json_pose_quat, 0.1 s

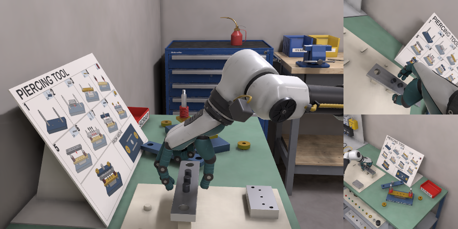R 754 -273 945, -2 -2 -100, 85 -52 0, 48, tips 15 15 124, 24 78 125, 6 78 126, -11 42 56, -22 41 51. Base. Camera 1011 234 1263, -39 -87 -31, -91 42 -2
{"arm": {"position": [0.754, -0.273, 0.945], "rotation": [0.003, 0.873, 0.488, -0.010], "gripper": 0.048, "thumb": [0.015, 0.015, 0.124], "index": [0.024, 0.078, 0.125], "middle": [0.006, 0.078, 0.126], "ring": [-0.011, 0.042, 0.056], "little": [-0.022, 0.041, 0.051]}, "base": [0.000, 0.000, 0.000]}

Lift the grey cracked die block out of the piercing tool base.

{"arm": {"position": [0.748, -0.288, 0.961], "rotation": [0.003, 0.868, 0.496, -0.011], "gripper": 0.067, "thumb": [0.015, 0.006, 0.124], "index": [0.024, 0.087, 0.125], "middle": [0.006, 0.087, 0.125], "ring": [-0.011, 0.041, 0.060], "little": [-0.022, 0.040, 0.055]}}
